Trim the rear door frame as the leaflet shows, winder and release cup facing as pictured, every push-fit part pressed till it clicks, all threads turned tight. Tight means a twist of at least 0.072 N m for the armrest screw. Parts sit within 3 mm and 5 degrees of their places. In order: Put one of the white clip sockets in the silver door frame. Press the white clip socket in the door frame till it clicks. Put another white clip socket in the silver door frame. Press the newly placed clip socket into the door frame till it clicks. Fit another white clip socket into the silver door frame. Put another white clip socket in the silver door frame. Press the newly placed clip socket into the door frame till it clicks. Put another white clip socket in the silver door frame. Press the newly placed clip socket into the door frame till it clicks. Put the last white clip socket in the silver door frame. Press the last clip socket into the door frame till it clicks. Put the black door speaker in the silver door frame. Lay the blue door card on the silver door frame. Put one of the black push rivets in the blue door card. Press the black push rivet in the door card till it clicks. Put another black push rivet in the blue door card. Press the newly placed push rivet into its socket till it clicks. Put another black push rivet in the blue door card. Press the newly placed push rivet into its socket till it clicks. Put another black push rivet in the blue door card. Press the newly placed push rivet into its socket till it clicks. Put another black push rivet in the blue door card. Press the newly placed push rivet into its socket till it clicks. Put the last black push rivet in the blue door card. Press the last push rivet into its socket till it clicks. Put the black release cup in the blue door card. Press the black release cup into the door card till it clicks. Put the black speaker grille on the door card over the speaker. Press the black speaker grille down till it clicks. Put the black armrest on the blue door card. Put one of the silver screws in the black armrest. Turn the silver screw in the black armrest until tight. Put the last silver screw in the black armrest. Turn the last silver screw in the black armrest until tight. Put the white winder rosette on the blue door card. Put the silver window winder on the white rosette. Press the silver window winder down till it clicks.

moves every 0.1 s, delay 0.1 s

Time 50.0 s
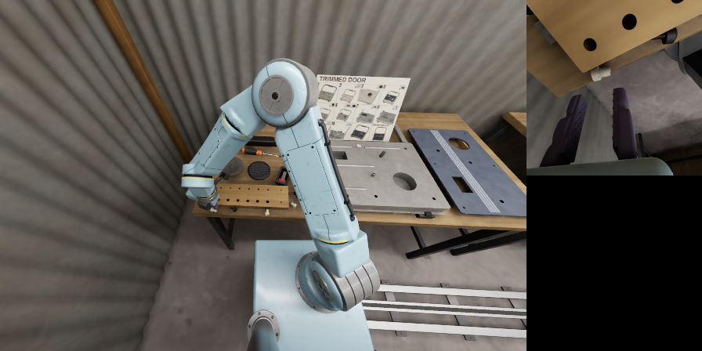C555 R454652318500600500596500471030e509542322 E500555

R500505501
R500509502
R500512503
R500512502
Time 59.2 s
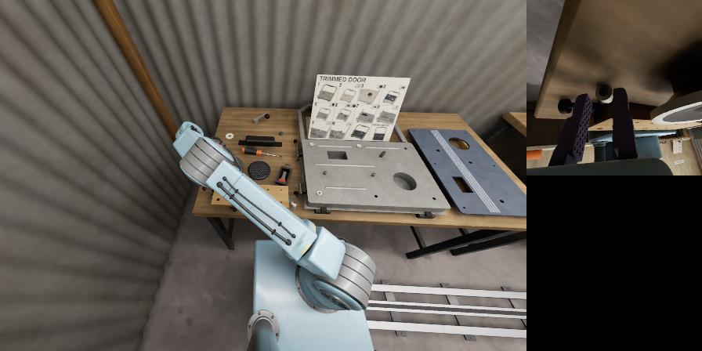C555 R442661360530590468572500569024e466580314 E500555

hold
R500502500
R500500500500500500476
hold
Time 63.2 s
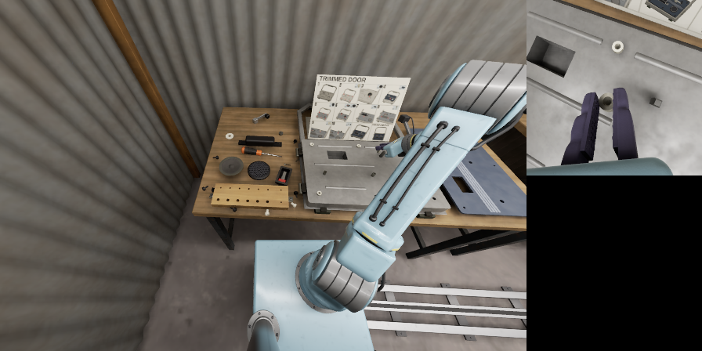C555 R626630383461568562585500553016e595545319 E500555

R565501506512502506500
R563503505511502506500
R561505505510502505500
R555508506509502504500
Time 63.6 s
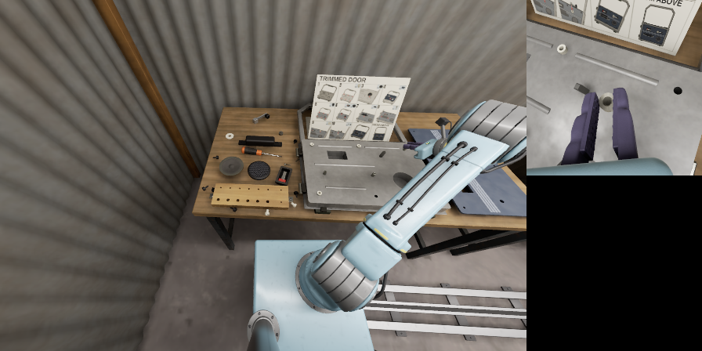C555 R651630386457554572586500551016e612559318 E500555

R547511508507502504500
R530516512505502503500
R514520516503501501500
R502518516502501500500
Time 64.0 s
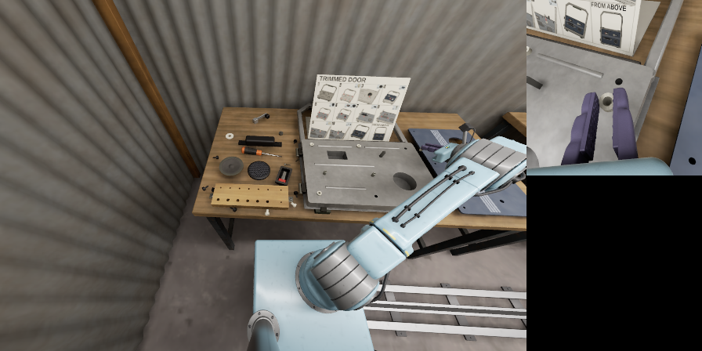C555 R671636390456543578587500549016e627584317 E500555

R497515513
R496508507
hold
hold
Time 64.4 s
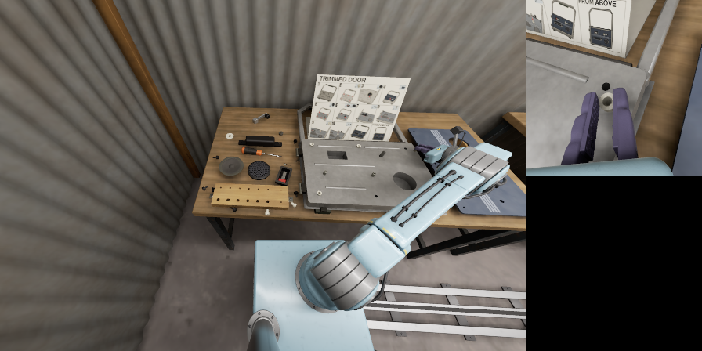C555 R671641394456542579587500548016e628587318 E500555

hold
R494501506499500500500
R489502512498500500500
R487502515498500499500
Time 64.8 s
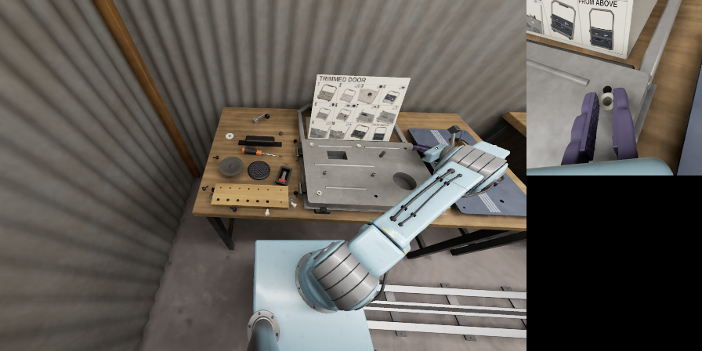C555 R669641396456543579587500549016e627587319 E500555

R489502513498500499500
R493503508
R498505502
R500508500
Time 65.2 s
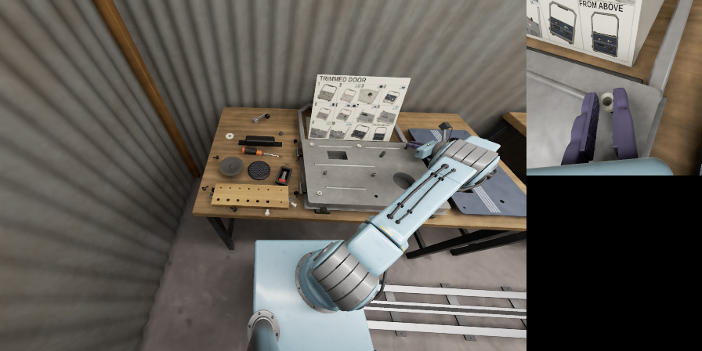C555 R665643400457545578587500548016e624586323 E500555

R500510500
R500509500
R500506500
hold
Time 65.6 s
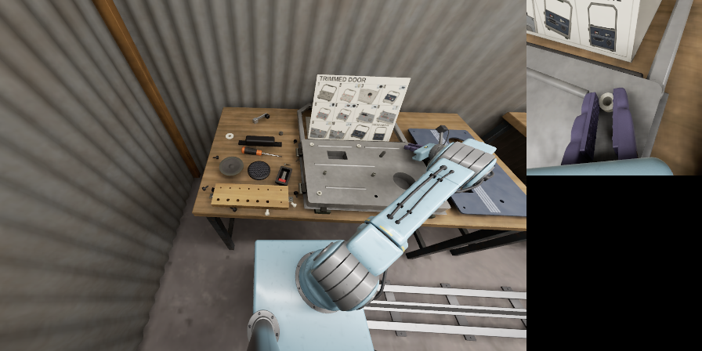C555 R665646400457545578587500548016e624588323 E500555

hold
R500501500500500500510
R500501500500500500508
hold
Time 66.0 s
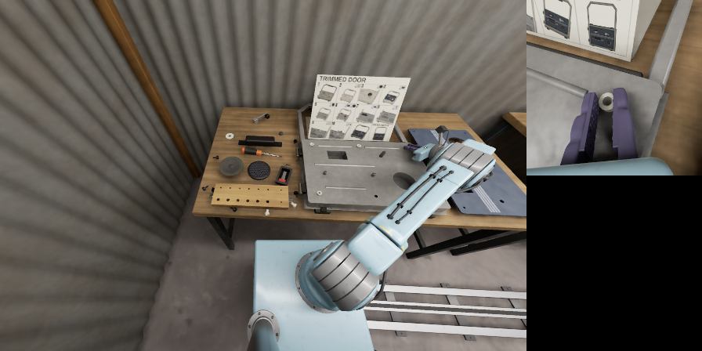C555 R665646400457545578587500548019e625588323 E500555

hold
R499499500
R500495501498499499500
R501490503496499498483
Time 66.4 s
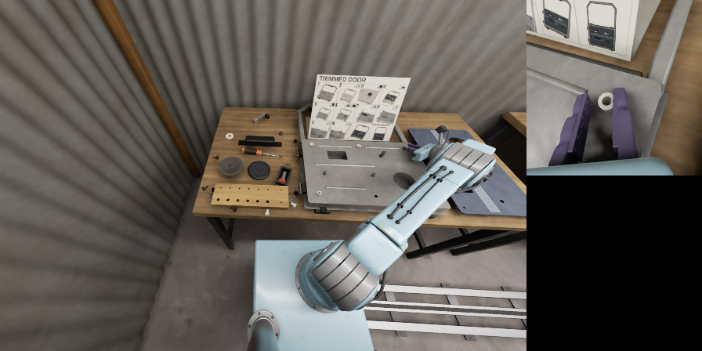C555 R665646401457546577587500549024e624588323 E500555

R501490503
R500495501
R500501499
R500505500
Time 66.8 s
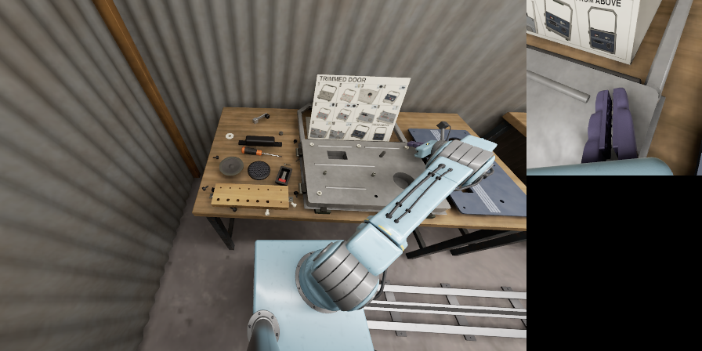C555 R665643401457549576587500549003e623587324 E500555

R501508500
R500509500
R500512500
R500517499
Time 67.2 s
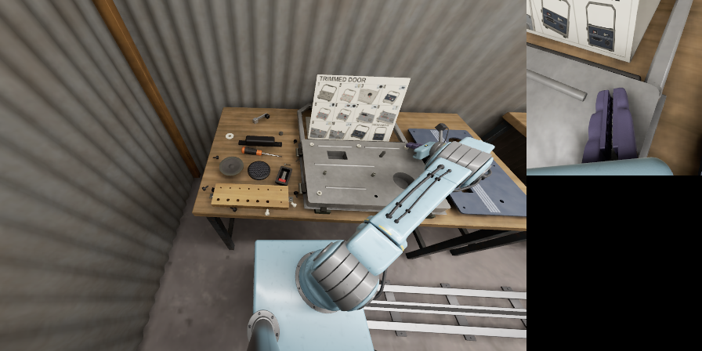C555 R666645402457548577587500549003e624589324 E500555

R500518499
hold
hold
R500508500
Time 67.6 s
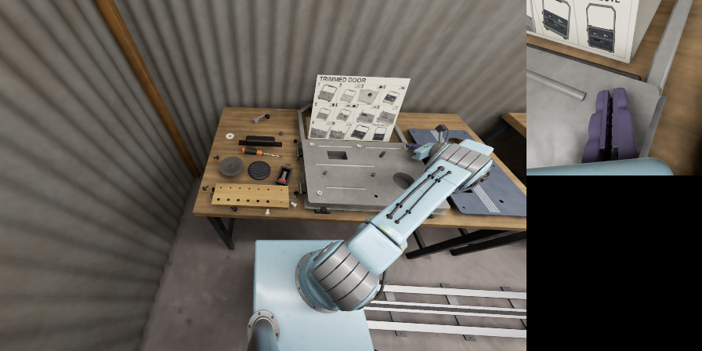C555 R666646402457546578587500549003e625589324 E500555

R500499500
R500487500
R500478500
R499483500
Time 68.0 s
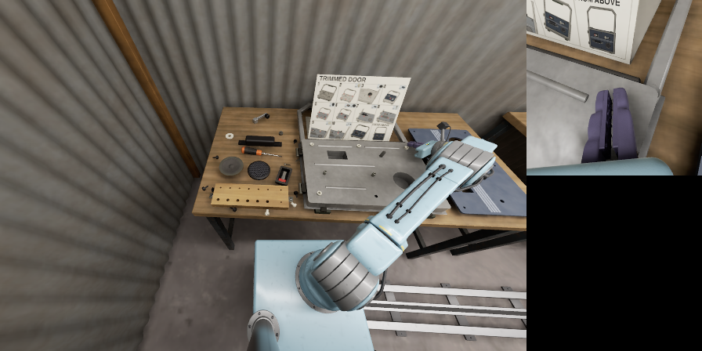C555 R666640401457548576587500549003e623585323 E500555

R500495500
R500500500
hold
B500499500
B500491500
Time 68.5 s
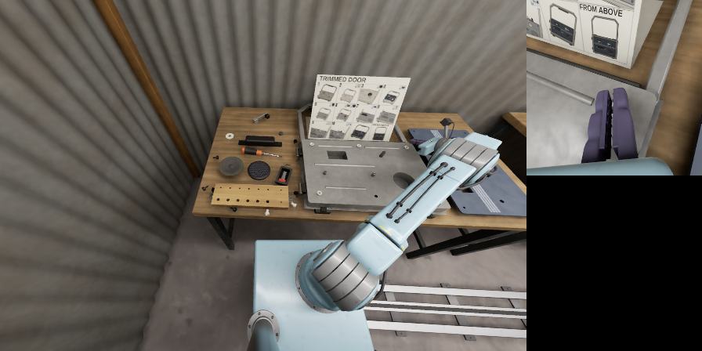C555 R666639401457549576587500549003e623584323 E500555

B499478500
B498463500
B498452499
B497448499
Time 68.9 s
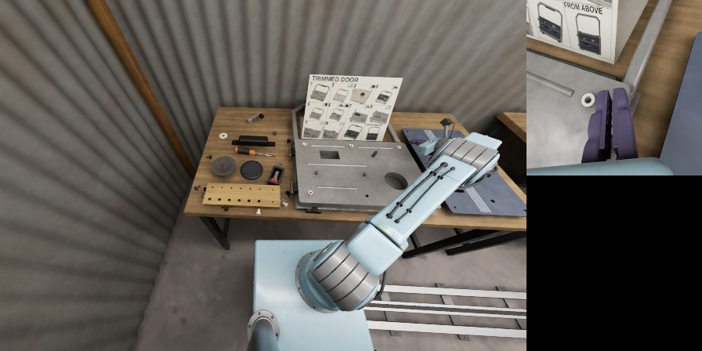C555 R666639401457549576587500549003e623584323 E500555

B497450500
B499458500
R499500501 B499470500
B499485500
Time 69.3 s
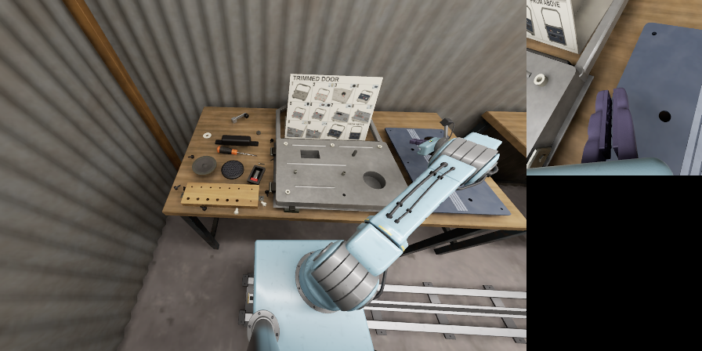C555 R665640401457549576587500549003e622584323 E500555

hold
hold
hold
hold
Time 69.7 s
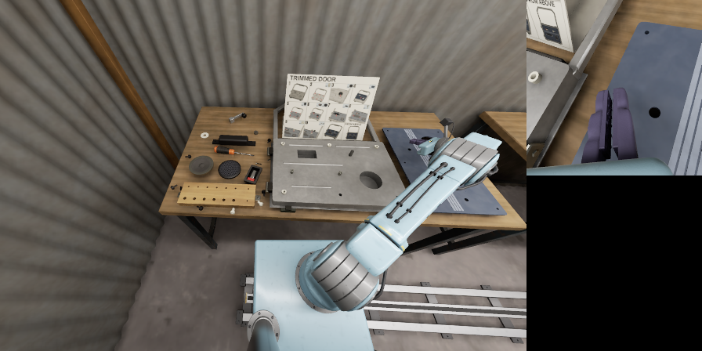C555 R666639401457549576587500549003e623584323 E500555

hold
R487497495498497499500
R473494489496492498500
R457489483494487496500
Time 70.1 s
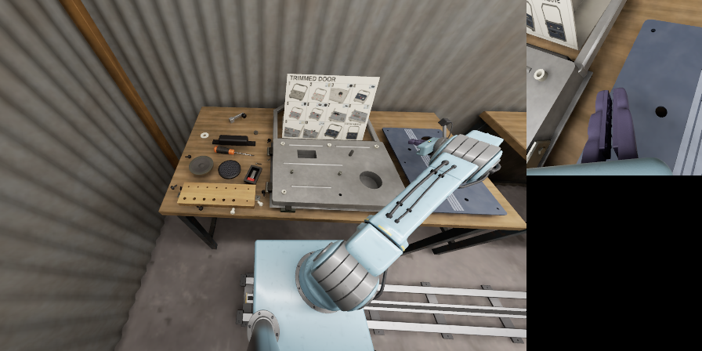C555 R660638399454551572584500554003e620578323 E500555

R445489477492484494500
R438490474491481493500
R436493473491479492500
R437498473491477491500
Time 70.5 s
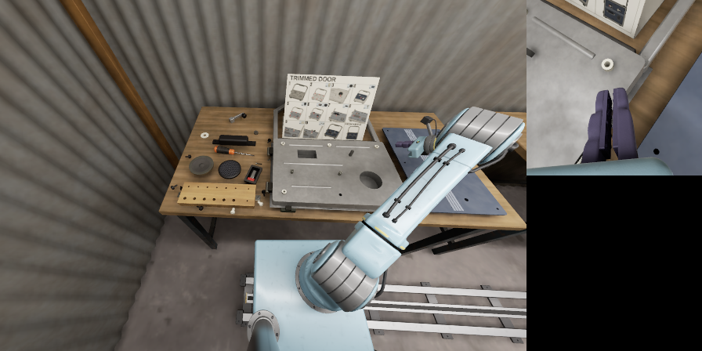C555 R635634387444564552568499574003e607558323 E500555

R437500472491476489500
R438501472491476488500
R439501472492476488514
R438501472494475488500
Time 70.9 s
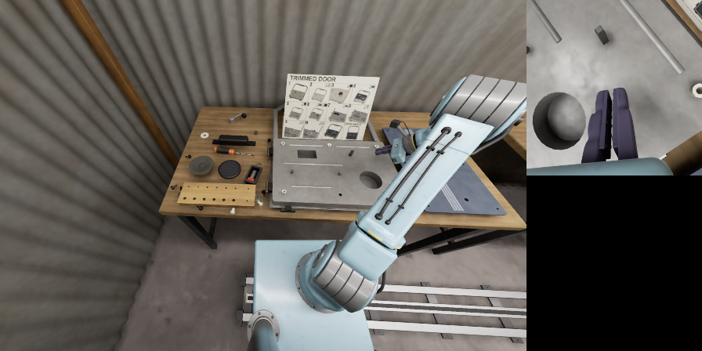C555 R609635375443578524539500592004e590544321 E500555

R438501472495475487520
R440501473496476486500
R441500474497476486500
R439500475499476486500
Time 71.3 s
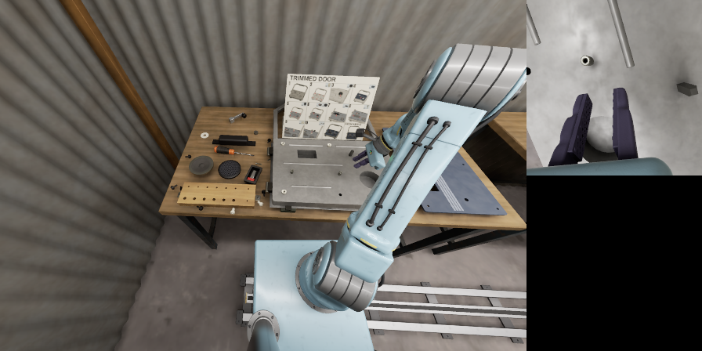C555 R583635362455590502504500600024e571532316 E500555

R439500476500476486500
R440500477501476486500
R440500479503476486500
R439500481504477487500
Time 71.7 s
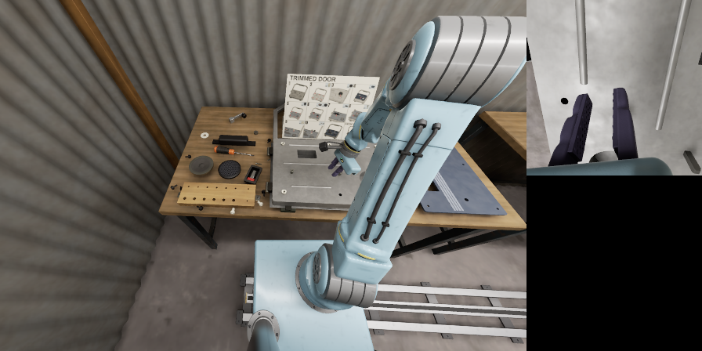C555 R560636352474596493472500596024e557525309 E500555

R439500483505477488500
R441500484506477488500
R445500485507479489500
R444500484507480490500e476495482
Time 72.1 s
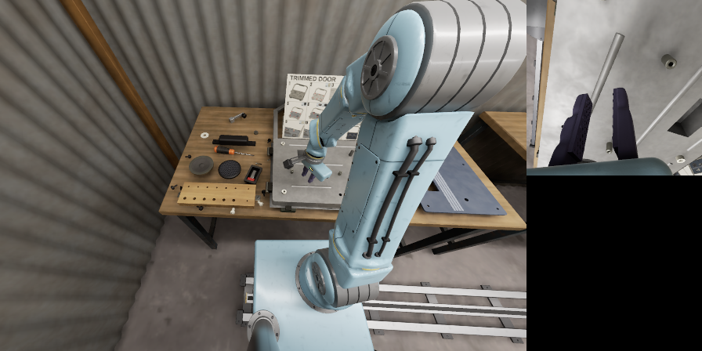C555 R535636344495600496441500581024e541520299 E500555

R446500483507481492500e482497485
R444499482508480493500e484498487
R441499479509479492500e483500490
R441500479510480493500e478501492
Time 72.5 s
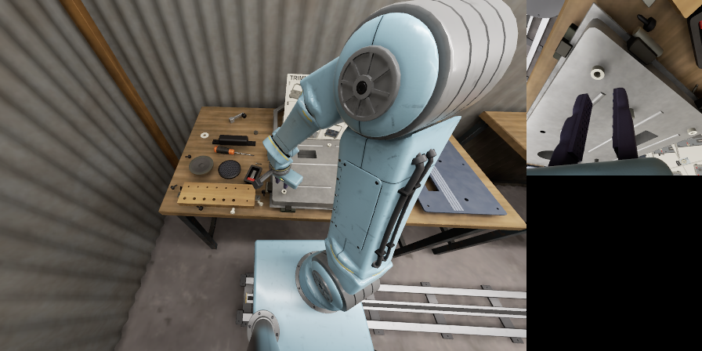C555 R510635336507599509419500559024e532518292 E500555

R445502480510481495500e473503492
R448504480510482496500
R449506478510482496500
R451510476509483497500
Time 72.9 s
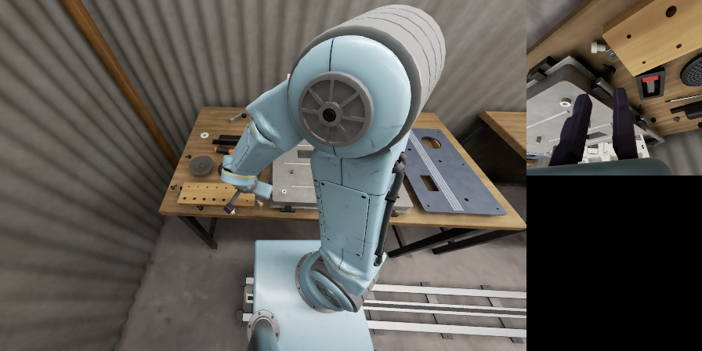C555 R486637326509596527406500533024e521520287 E500555

R456514476509485498500
R463518478508487499500
R472522483505491499500
R485522491503495500500
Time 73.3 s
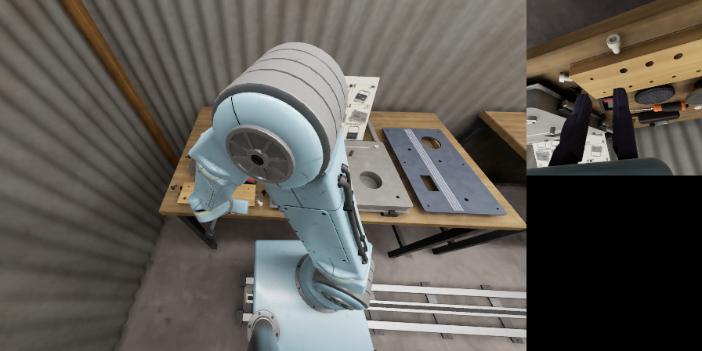C555 R468645315505591541401500511024e501526282 E500555

R494520496
R499514498
R500507500
hold
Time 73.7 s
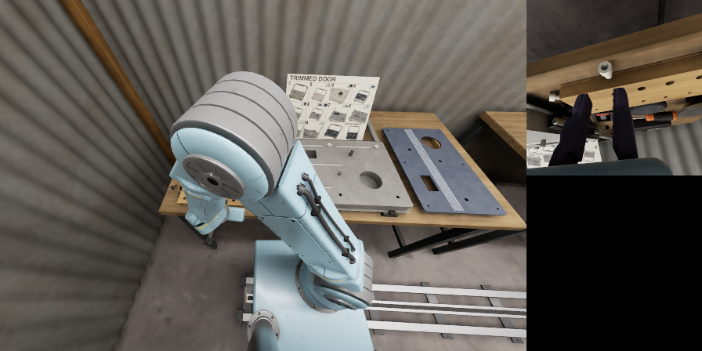C555 R466651313504591542400500509024e494530281 E500555

hold
R500505502
R501511503
R501517505
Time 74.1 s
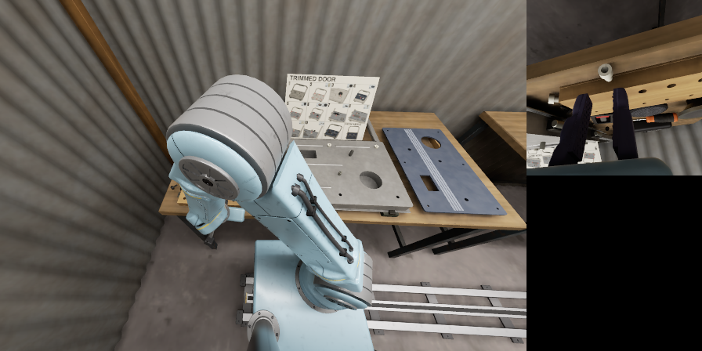C555 R466653314504591542400500509024e492531281 E500555

R500520506501499500500
R500519505
R500515502
R501511501
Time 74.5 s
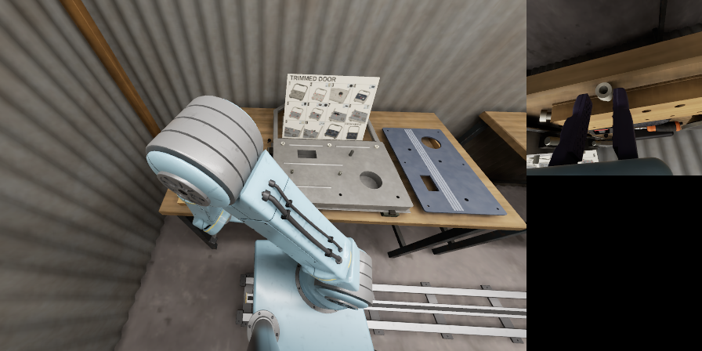C555 R466661316503590543400500508024e485536282 E500555

R500506501e496505505
R500502500
hold
hold
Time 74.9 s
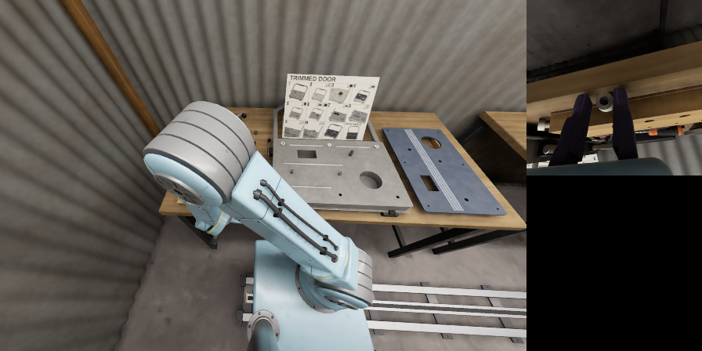C555 R466663316503590543400500508024e483539283 E500555

R500500500500500500476
hold
hold
hold
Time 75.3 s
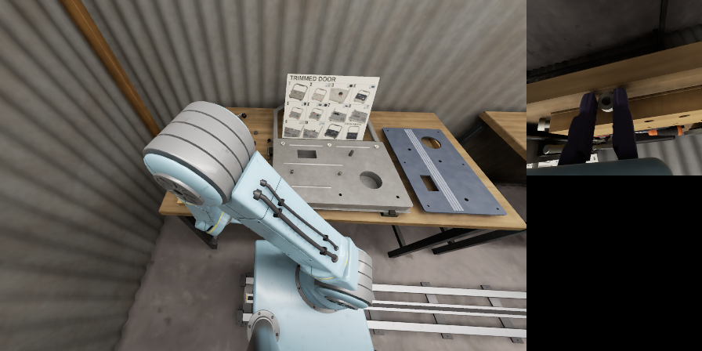C555 R466663316503590543400500508017e483538283 E500555

hold
hold
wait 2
R500491500
R502481500499500500500
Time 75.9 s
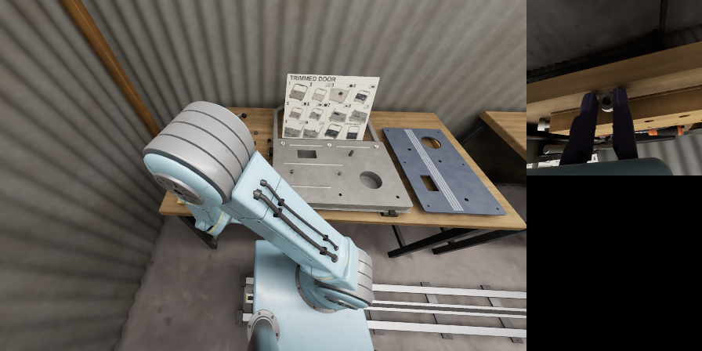C555 R466663316503590543400500508017e484537283 E500555

R510469502497502500500
R519463505494503500500
R526464506492503501500
R530469507491504502500
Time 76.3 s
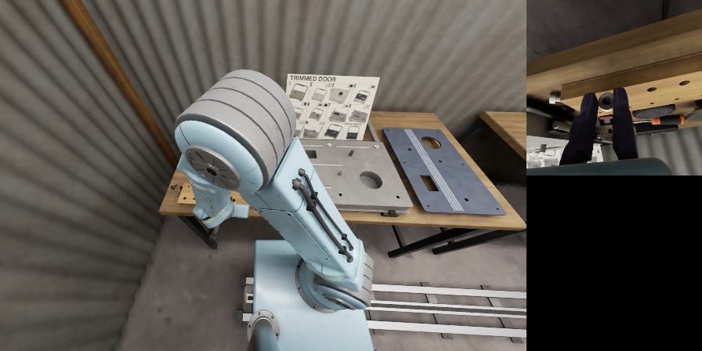C555 R472649318504593537401500511017e503526285 E500555

R532472507490505502500
R533477507490505502500
R532482507489505502500e535489496
R532484507489505502500e529491493
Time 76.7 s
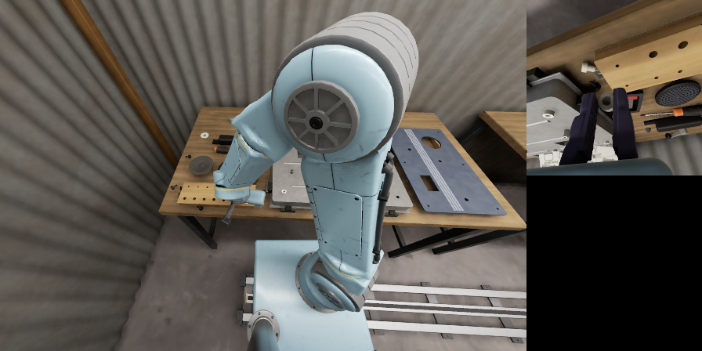C555 R484638321504597525402499517017e519520287 E500555

R534487507487505502500e528493497
R536492507486506503500
R536495508486507504500
R538495508485507505500
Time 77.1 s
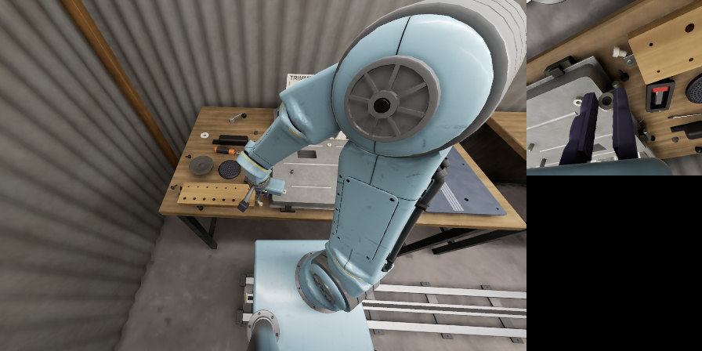C555 R501633324501600503404500527017e534517287 E500555

R541497508483507506500
R545500509481508508500
R552500511479510509500
R557499512477511511500
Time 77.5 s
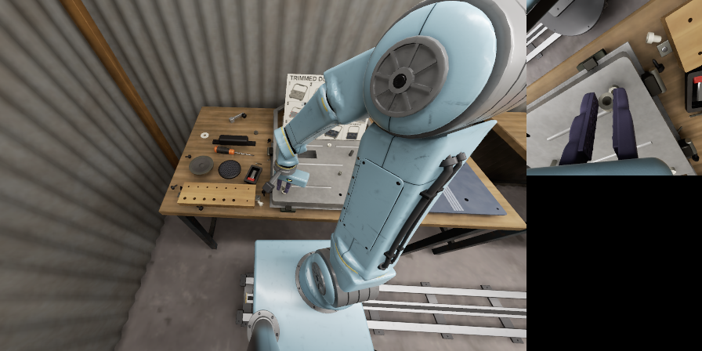C555 R519632329490597477408500539017e543519296 E500555

R559498512477511513500
R562499513477512514500
R561499514478511514500
R560500514479510515500
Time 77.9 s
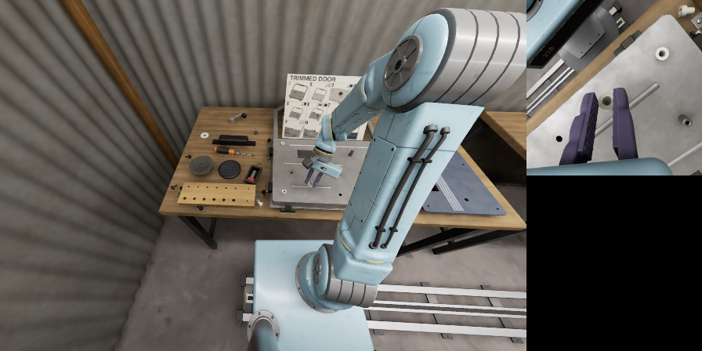C555 R545630335466579450417499556017e560527313 E500555

R558502514482510514500
R556504514484509513500
R548507511487507512500
R542511509489506510500
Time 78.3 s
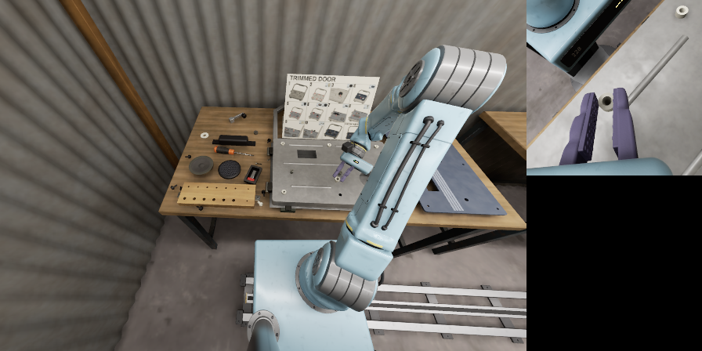C555 R569631342444555439426500567017e581543326 E500555

R527515503492504507500
R509519496496502504500
R498519492498501502500
R494515492
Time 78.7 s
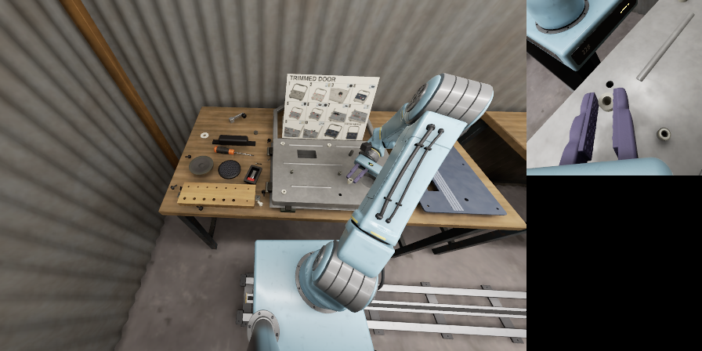C555 R579638343435543437430500572017e589552331 E500555

R495508495
R497503498
hold
hold
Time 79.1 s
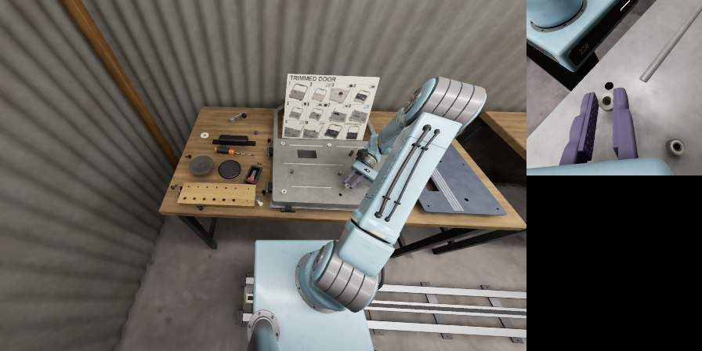C555 R577641341435542437431500572017e589553332 E500555

hold
hold
R495501494
R489502488
R487502486
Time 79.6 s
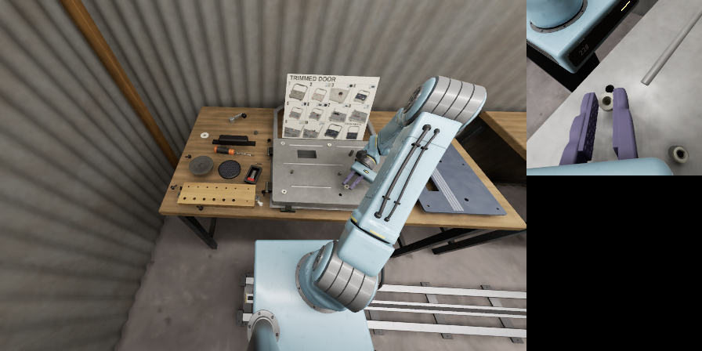C555 R575641338435542437431500572017e588552331 E500555

R488502489
R493503493
R498505497
R501509500
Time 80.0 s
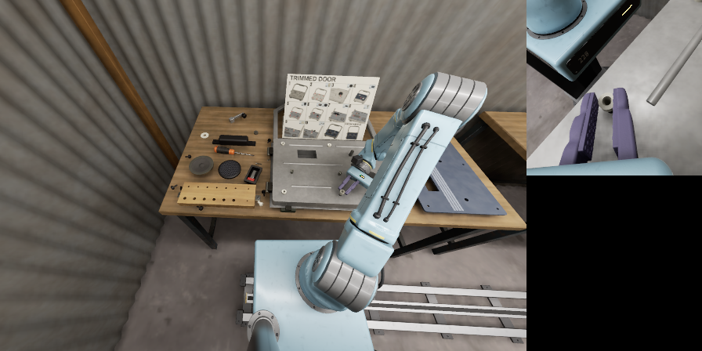C555 R572643335435542437430500572017e586551331 E500555

R500511501
R500508500
R500505500
hold
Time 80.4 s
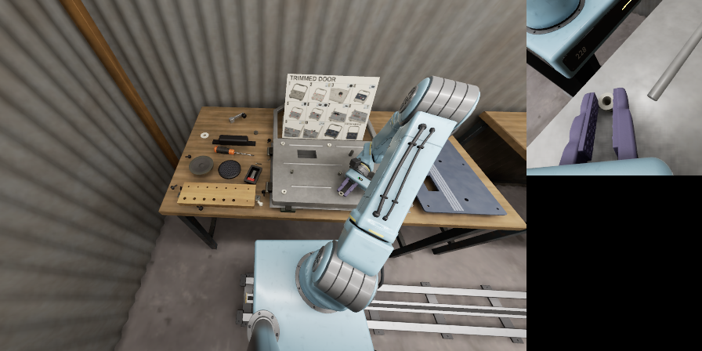C555 R572646335435542437431500572017e587553333 E500555

hold
R500502500500500500510
R500502500500500500507
hold
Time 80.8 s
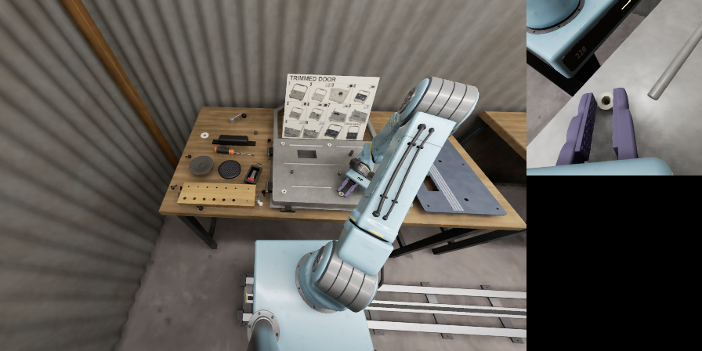C555 R572647335435542437431500572026e587554333 E500555

hold
R499497500502500498500
R498492500504500496500
R497490500504499496483
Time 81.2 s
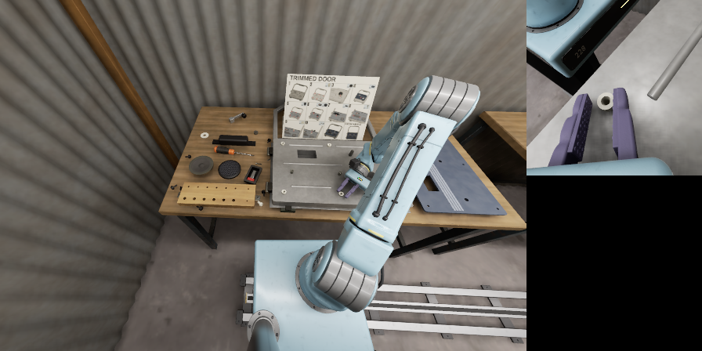C555 R571646335436545438431500572024e587553333 E500555

R498492500
R500497500501500499500
R500503500
R500507500
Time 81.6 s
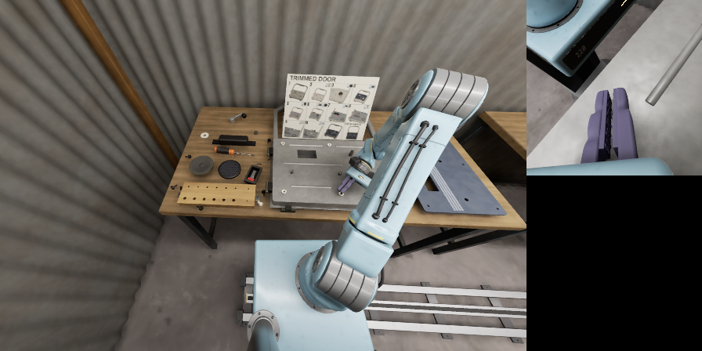C555 R571643335437549439430500572004e584548330 E500555

R500509500
R500508500
R501507500
R501507500
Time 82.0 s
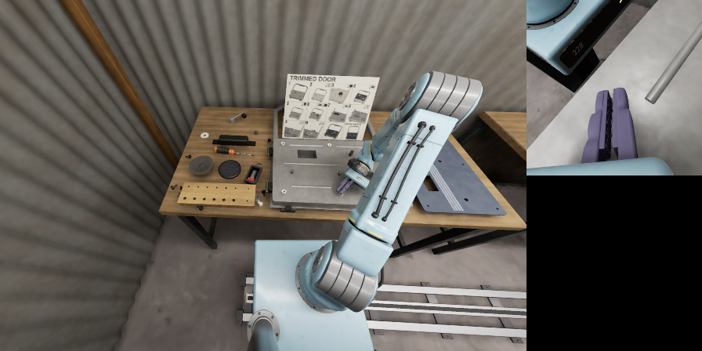C555 R571646335437548439430500572003e585550332 E500555

hold
hold
R501498499
R499489499502499499500
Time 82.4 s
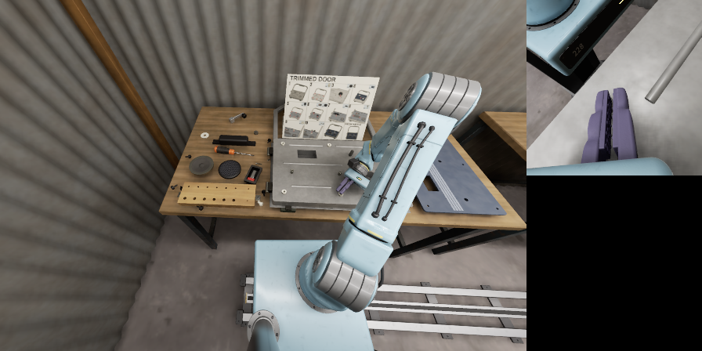C555 R571646335437547439430500572003e585551332 E500555

R489479498504494497500
R477475496506488494500
R462481494510480492500
R453489493514474490512
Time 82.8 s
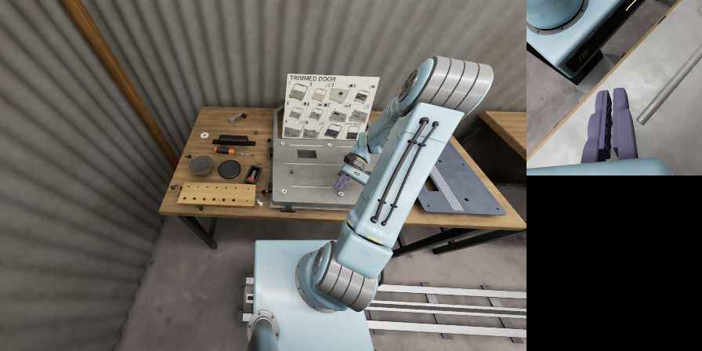C555 R561637333452558434419499558004e572539325 E500555

R451495493516471491500
R455497494517470492520
R462499496518471494500
R465501497519471497500
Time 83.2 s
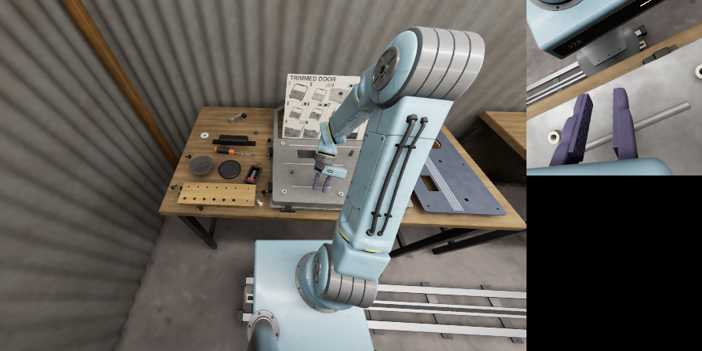C555 R544635330485576437403500523024e556530318 E500555

R465502498519471499500
R466502498518472501500
R464502498518472503500
R461503498518472504500
